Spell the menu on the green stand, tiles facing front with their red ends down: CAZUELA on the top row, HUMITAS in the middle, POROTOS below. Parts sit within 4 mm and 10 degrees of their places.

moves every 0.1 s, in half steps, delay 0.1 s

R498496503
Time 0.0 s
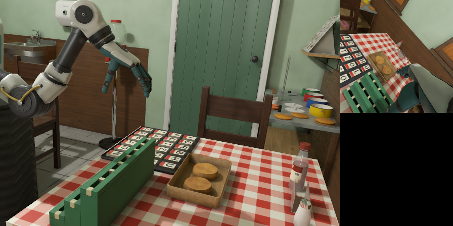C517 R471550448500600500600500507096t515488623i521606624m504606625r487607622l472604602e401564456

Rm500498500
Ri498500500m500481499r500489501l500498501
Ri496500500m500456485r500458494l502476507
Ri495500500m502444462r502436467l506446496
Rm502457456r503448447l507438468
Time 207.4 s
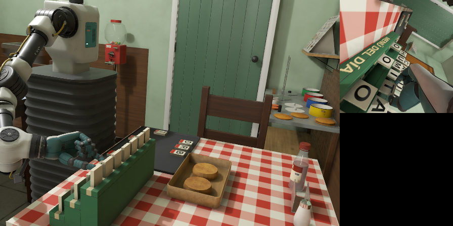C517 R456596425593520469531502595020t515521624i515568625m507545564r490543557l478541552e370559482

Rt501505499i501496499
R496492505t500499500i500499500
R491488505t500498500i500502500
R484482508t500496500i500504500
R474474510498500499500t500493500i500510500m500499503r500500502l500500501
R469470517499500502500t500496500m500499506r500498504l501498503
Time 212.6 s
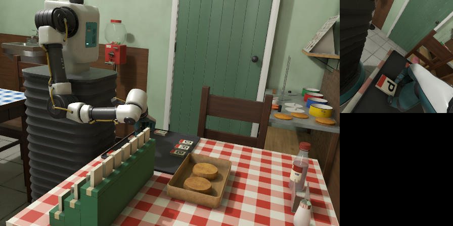C517 R475622542497600503531498595021t516520625i515569626m507544574r490541566l479539559e398588528

Rt500507499i501494499
Rt501514497i502488497m500500497r500500497l501501498
Rt501519496i503483495
R499492502i502484495m500500497r500500497l501500497
R498476499498500499500t501519496i502483495m500500497r500500497l500500498
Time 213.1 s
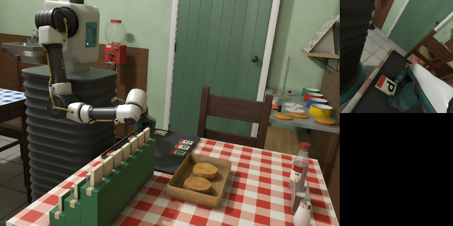C517 R475622542497600503531498595019t516522624i516567625m507544571r490541563l479540557e398588528

R496462492498498493500m500500497l500500498
R495460481498498486500m500500497r500500497l500500498
R489462466497498478500m500500497r500501497l500501498
R484466452496496469500
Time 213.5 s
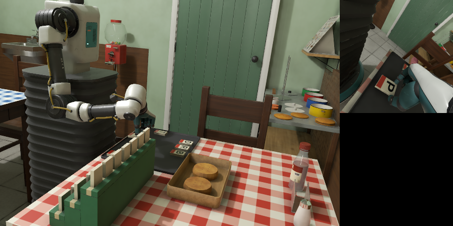C517 R475616539503600502530497595019t515522624i515567625m507544568r490541560l479540555e395588523

R482468445495494464500m500500497r500501497l500501498
R480470441495494461500
R480476441493496459500m500500497r500501498l500501498
R480482441492496458500
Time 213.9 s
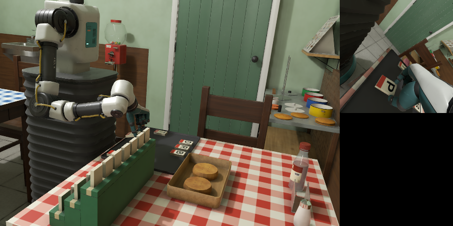C517 R472610528527596500526493596019t515522624i515567625m507544565r490542557l478541552e381583510

R480486441492496458500
R483486441492496458500m500501499r500501499
R481488440491498460500
R480490441489498459500
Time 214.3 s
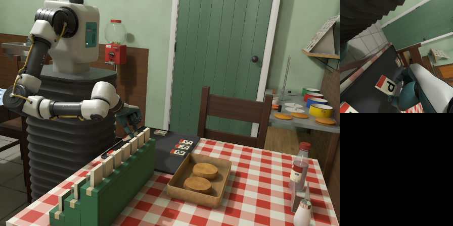C517 R470607516552585496521491597019t515522624i515567625m507544563r490543556l478542551e365574498

R479490443489500459500
R480488444486500459500
R480486444485502461500
R480486447485502463500
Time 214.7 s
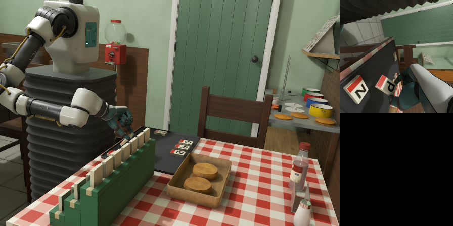C517 R466604504573567491518493598019t515522624i515567625m507545562r490543556l478542551e352563492

R482488451486502466500
R483486454486504469500
R483486457485504471500
R483484459486504472500
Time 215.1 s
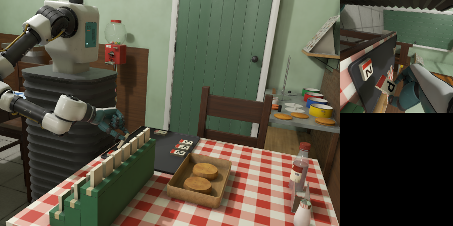C517 R463601494586549485519497598019t515522624i515567625m507545562r490543556l478542551e345556490

R486486459485506473500
R486486459485506473500
R486486459484508475500
R488488460486508476500
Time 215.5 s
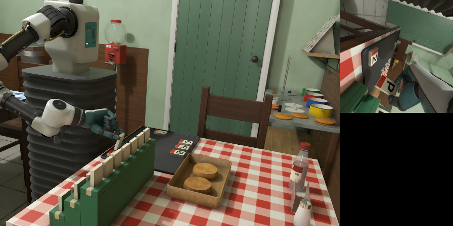C517 R460598485592532478522503597019t515522624i515567625m507545562r490543556l478542551e341551489

R489490461486508479500
R492494461486508482500
R500496467490506487500
R508500476494504495500
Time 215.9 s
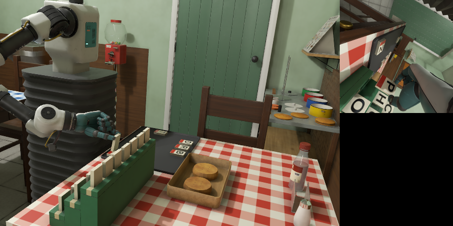C517 R458596477594517472528508596019t515522624i515567625m507545562r490543556l478542551e339549489

R515506484499502504500
R521512489503500510500
R525516494503500512500
R524516496505500514500t502519496i502484496
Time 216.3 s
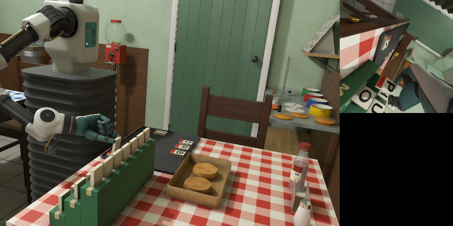C517 R461598474594519471528509596019t515522624i515567625m507545562r490543556l478542551e343555491

R518512496504500511500
hold
hold
hold
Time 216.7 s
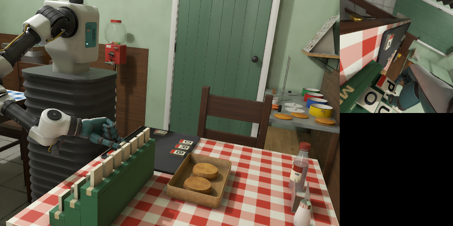C517 R464601473592525471528508596019t516523625i515568626m507545562r490543556l478542551e345558491

R502506501499500502500
R504514501499500504500
R510514503
R514510505
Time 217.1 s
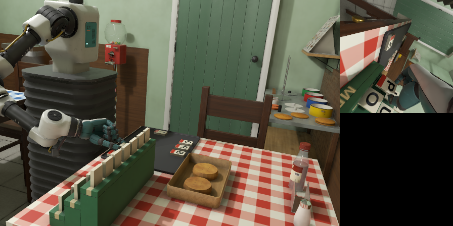C517 R464603473592526471528509596019t516523625i515568626m507545562r490543556l478542551e347561493

R508506503503502490500
R494504501505502481500
R479504504501502476500
R468504508496500476500
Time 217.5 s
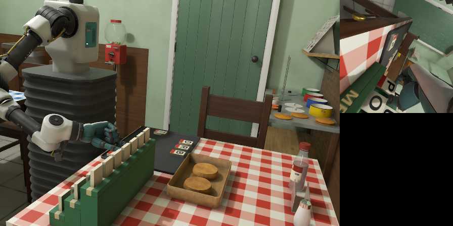C517 R465604473593520471529505596019t516523625i515568626m507545562r490543556l478542551e347565497

R473504509495500484500
R484504505
R496510502
R503516500
